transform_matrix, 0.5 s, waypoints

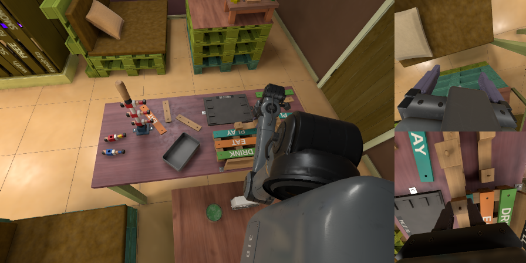R 55 -607 88, 0 0 -100, -48 88 0, 33. L 608 250 111, 0 0 -100, 0 -100 0, 94. Base. Head -71 60. Camera 182 -62 829, 16 -47 -87, -94 -33 0
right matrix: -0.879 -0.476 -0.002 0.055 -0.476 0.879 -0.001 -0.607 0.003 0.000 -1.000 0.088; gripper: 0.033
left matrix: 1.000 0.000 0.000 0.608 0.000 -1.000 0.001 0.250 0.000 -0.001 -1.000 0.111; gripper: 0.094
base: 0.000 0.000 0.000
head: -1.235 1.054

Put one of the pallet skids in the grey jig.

right matrix: -0.896 -0.445 -0.002 0.185 -0.445 0.896 -0.002 -0.643 0.003 -0.001 -1.000 0.083; gripper: 0.014
left matrix: 1.000 0.000 0.000 0.608 0.000 -1.000 0.000 0.250 0.000 0.000 -1.000 0.111
